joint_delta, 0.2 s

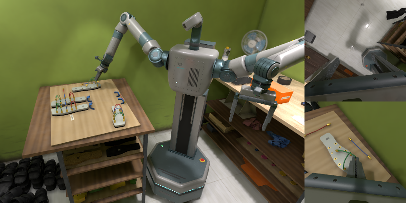R joints 40 131 -107 114 33 -25 122, 27 -845 81, 4 -54 -84, -100 -7 0, 2. L joints -22 128 28 117 122 -76 39, 472 380 319, 0 0 -100, 0 -100 0, 128. Torso joints 683. Base. Camera 1315 275 833, -79 -34 -51, -42 91 4

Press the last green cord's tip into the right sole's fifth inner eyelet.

R500499500500500499500498 L500500500500499500500500 B500500500
